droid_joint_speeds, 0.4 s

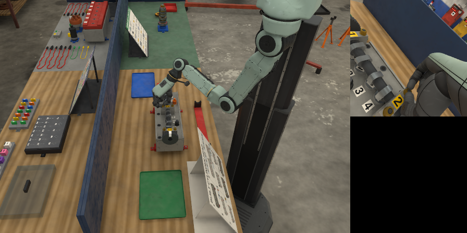R joints 98 13 94 35 -92 -63, 131 -505 182, 0 0 -100, 87 -48 0, 0, tips 21 43 128, 25 69 130, 8 52 85, -13 48 75. Torso joints 838. Base. Camera 1145 247 1247, -62 -41 -67, -56 83 2

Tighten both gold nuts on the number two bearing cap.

[-0.04, -0.18, 0.23, -0.25, 0.31, 0.64, 1.00, 0.002, 0.003, -0.001, 0.002, -0.003, -0.001, 0.000, 0.000, -0.009, 0.000, 0.001, -0.007, 0.000, 0.000, 0.000, 0.000]
